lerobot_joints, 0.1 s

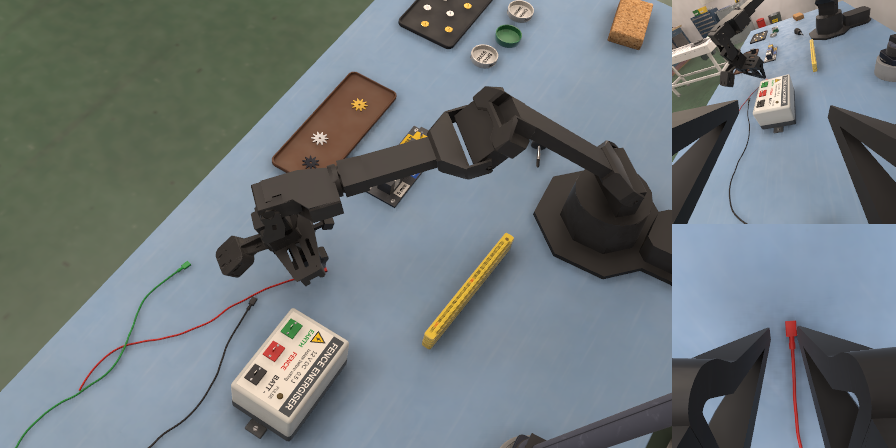R joints 43 49 53 -2 100 -8, 417 -148 25, -26 -28 -92, -77 63 2, 20. L joints -5 -20 139 73 83 42, 285 297 223, 5 -95 -32, -94 6 -33, 66. Camera 73 540 1242, 24 -52 -82, -87 -49 6
{"right_j1.pos": 42.9, "right_j2.pos": 49.3, "right_j3.pos": 53.4, "right_j4.pos": -2.0, "right_j5.pos": 99.9, "right_j6.pos": -8.1, "right_grip.pos": 30, "left_j1.pos": -5.3, "left_j2.pos": -20.2, "left_j3.pos": 138.7, "left_j4.pos": 72.7, "left_j5.pos": 83.4, "left_j6.pos": 41.5, "left_grip.pos": 100}

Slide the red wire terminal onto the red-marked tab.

{"right_j1.pos": 43.0, "right_j2.pos": 54.6, "right_j3.pos": 45.2, "right_j4.pos": -2.2, "right_j5.pos": 107.6, "right_j6.pos": -8.1, "right_grip.pos": 30, "left_j1.pos": -5.3, "left_j2.pos": -20.2, "left_j3.pos": 138.7, "left_j4.pos": 72.7, "left_j5.pos": 83.4, "left_j6.pos": 41.5, "left_grip.pos": 100}
